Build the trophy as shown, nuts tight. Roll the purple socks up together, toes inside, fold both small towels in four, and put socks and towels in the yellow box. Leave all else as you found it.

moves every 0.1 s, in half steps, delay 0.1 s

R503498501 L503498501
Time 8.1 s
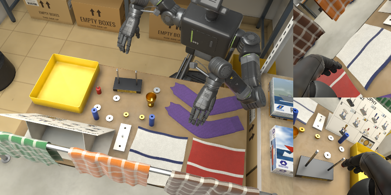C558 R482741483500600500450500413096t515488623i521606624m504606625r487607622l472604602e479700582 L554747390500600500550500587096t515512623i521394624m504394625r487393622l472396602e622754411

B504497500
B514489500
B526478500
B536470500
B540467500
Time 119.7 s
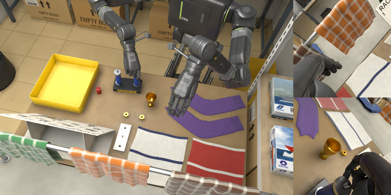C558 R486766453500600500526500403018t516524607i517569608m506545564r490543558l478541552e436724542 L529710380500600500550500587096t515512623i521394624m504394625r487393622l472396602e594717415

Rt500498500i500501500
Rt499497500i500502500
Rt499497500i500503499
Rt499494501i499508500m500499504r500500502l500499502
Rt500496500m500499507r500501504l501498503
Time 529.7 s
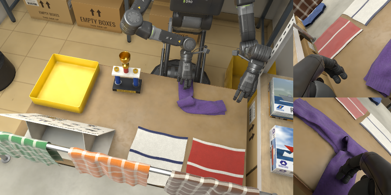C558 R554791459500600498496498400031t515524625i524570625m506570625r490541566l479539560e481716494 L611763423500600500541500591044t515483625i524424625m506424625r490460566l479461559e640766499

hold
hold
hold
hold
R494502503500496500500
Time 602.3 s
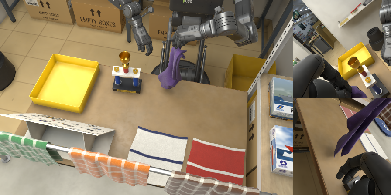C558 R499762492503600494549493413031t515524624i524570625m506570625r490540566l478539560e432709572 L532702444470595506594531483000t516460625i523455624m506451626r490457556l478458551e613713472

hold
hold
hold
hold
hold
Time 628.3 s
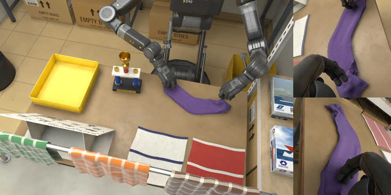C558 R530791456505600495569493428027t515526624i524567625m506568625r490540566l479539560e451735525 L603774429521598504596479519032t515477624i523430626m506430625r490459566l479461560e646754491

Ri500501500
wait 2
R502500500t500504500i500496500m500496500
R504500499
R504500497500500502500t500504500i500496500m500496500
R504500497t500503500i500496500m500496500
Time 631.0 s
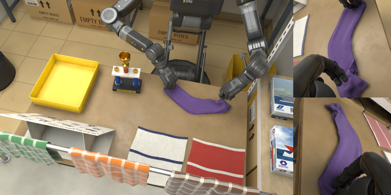C558 R532791454503600497569496428000t514539625i524549625m506551626r490540561l479540555e453735522 L603773429521598504596479519032t515477624i523430626m506430625r490459566l479461560e646754490

R500492500505500507500l500500498
R504486497509500509500r500501498l500501498
R506480497512500510500r500501498l500501498
R506478497512500512500
R504480499510500511500r499501499l500501499
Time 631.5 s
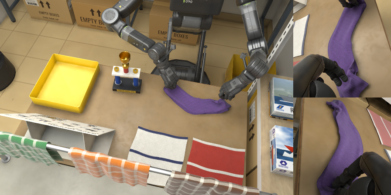C558 R532788453497600504569505428000t514539625i525549625m506551626r490541557l478541552e455733518 L603773429521598504596479519032t515477624i523430626m506430625r490459566l479461560e646754490

R502484500507500507500
R500490502505500505500r500502499
hold
hold
R500498500
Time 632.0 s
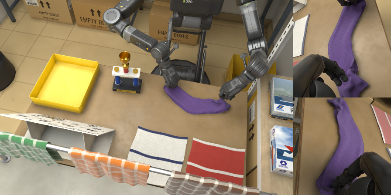C558 R532786453491599509569512428000t514539625i525549625m506551626r490543556l478542551e458730514 L603773429521598504596479519032t515477624i523430626m506430625r490459566l479461560e646754490

hold
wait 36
R502496500505500503500
R506492497509500509500
R511488492514500514500
R513488490517500520500
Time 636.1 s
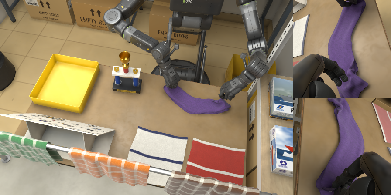C558 R532786453489599512568516429000t514539625i525549625m506551626r490543556l478542551e459730512 L603773429521598504596479519032t515477624i523430626m506430625r490459566l479461560e646754490

R514488488520500521500
R514488488522500521500
R516492487521500519500 L500498502
R516498485522500521500
R516500485520500521500e568480459
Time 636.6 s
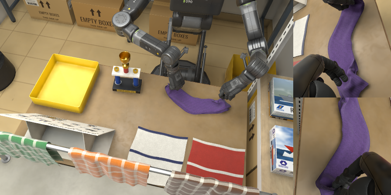C558 R535783450473592528564539433000t514539625i525549625m506551626r490543556l478542551e471726501 L603773429521598504596479519032t515477624i523430626m506430625r490459566l479461560e646754490

R518502483520500521500
R518504483519500519500
R518508485519500517500
R516512483515500516500
R516514483512500514500
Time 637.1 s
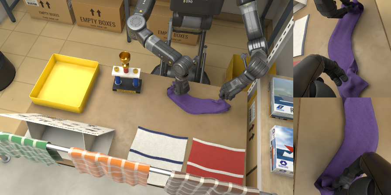C558 R539784446459580544555560442000t514539625i525549625m506551626r490543556l478542551e489722492 L603773429521598504596479519032t515477624i523430626m506430625r490459566l479461560e646754491

R516514485510500513500
R515514490509500509500
R509510492507500507500
R505508495505500505500
hold
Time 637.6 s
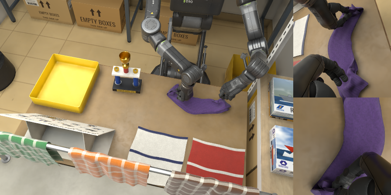C558 R542788443451570552549571449000t514539625i525549625m506551626r490543556l478542551e505723489 L604773429521598504596479519032t515477624i523430626m506430625r490459566l479461560e646754491

hold
hold
hold
hold
hold
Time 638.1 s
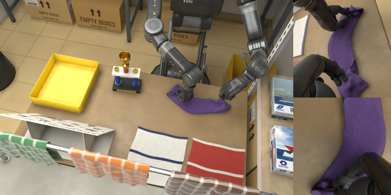C558 R543788442451569552548572449000t514539625i525549625m506551626r490543556l478542551e508724489 L603773429521598504596479519032t515477624i523430626m506430625r490459566l479461560e646754491

R498498500
hold
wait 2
R502500500
R505500495
R507500493
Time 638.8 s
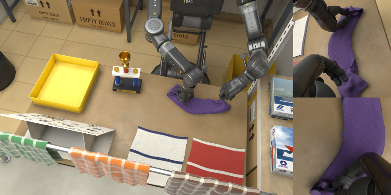C558 R543789442451569552548572449000t514539625i525549625m506551626r490543556l478542551e508724489 L603773429521598504596479519032t515477624i523430626m506430625r490459566l479461560e646754491

R507500493
R509500492
R507500495498500498500
R504498497
R498498500498500498500
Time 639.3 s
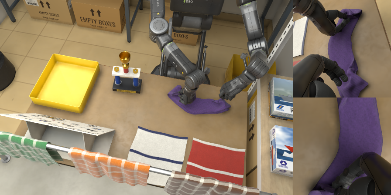C558 R546789439451570552548571449000t514539625i525549625m506551626r490543556l478542551e514724489 L604773428521598504596479519032t515477624i523430626m506430625r490459566l479461560e646754491

hold
R498498502
hold
R500498502495498497500t505532485i495486494m498486492r499500500
R500498500490500489500t503516493i498497498m499497496r499499502l501499503
R500496500481500483500t502497498i501510500m499509499r500498507l501498507
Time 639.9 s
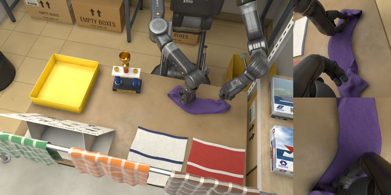C558 R546789439451571551549570448000t514539625i523549625m507551626r490543556l478542551e513724489 L604773429521598504596479519032t515477624i523430626m506430625r490459566l479461560e646754491

R502496498476500476500t501490500i503513501m499514500r500498505l500498505
R504494497473500472500t501488500i501515500m500514501
R505496495471500472500i501510499m500511501r500500502l500500502e426508516
R507496495471500472500t500497500m500508501r500500502
R509496492471500472500i500503499r500500502
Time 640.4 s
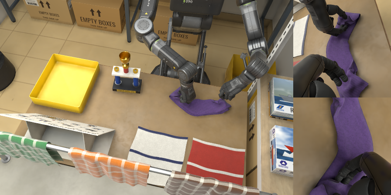C558 R547789437467588534561548436021t515529624i524564625m506565625r490540562l478539557e495725491 L603773429521598504596479519032t515477624i523430626m506430625r490459566l479461560e646754491

R509494491471500472500i500502500r500500502l501500501
R511494490473500472500i500500501m501501500r500500502
R511492490476500474500i500499501m501498500
R509492492476500477500i500498500m500496500
R507488493479500481500
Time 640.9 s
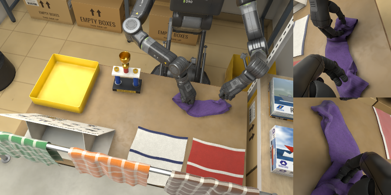C558 R551789434489599512568516429024t515528624i524566626m507569625r490540565l479539559e482730497 L603773429521598504596479519032t515477624i523430626m506430625r490459566l479461560e646754490

R505484495485500484500
R504474497488500488500m500499500
R499468504491500491500
R495474507
R497484505498500498500
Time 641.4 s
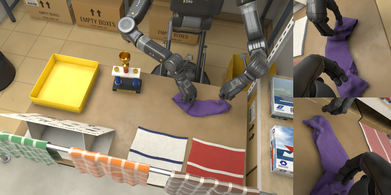C558 R552784432501600498569498428021t515528624i524565625m506565625r490540565l479539559e476732501 L603773429521598504596479519032t515477624i523430626m506430625r490459566l479461560e646754490

hold
hold
hold
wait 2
R492494511500500498500t500496500i500504500m500504500
R483490519
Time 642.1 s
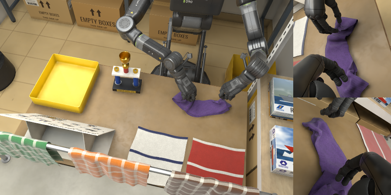C558 R552782432502600498569497428021t515528624i524565625m506565625r490540565l479539559e475732501 L603773429521598504596479519032t515477624i523430626m506430625r490459566l479461560e646754490

R472488529498500498500
R469486533498500498500e459490523
R466492538
R466496538500500498500
R468506538500500498500
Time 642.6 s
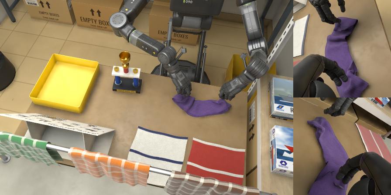C558 R545780439503600496569495428029t515525624i524569625m506569625r490540565l479539559e466730506 L603773429521598504596479519032t515477624i523430626m506430625r490459566l479461560e646754490

R469508533498500498500
R476508526
R485506519
hold
R499500504
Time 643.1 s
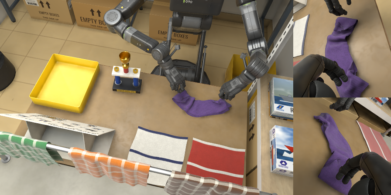C558 R539782446504600495569493428029t515525624i524569625m506569625r490540565l479539559e459732513 L603773429521598504596479519032t515477624i523430626m506430625r490459566l479461560e646754490

hold
hold
R503500495497500496500t500499500i500501500m500501500
R509504491493500493500
R512510486491500491500
R514514484491500491500
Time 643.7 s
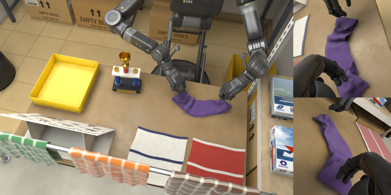C558 R540783444507599492569489428031t515524624i524569625m506570625r490540565l479539559e459733514 L603773429521598504596479519032t515477624i523430626m506430625r490459566l479461560e646754490

R510520486493500493500
R509524491493500495500
R504524497
R502522502
R498514502
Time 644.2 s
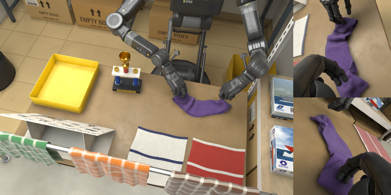C558 R542788441511599487568483429031t515524624i524569625m506570625r490540565l479539559e460737514 L603773429521598504596479519032t515477624i523430626m506430625r490459566l479461560e646754490

R498510502
hold
R500502502
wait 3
R502500500t500506500i500496500m500495500
R502502498
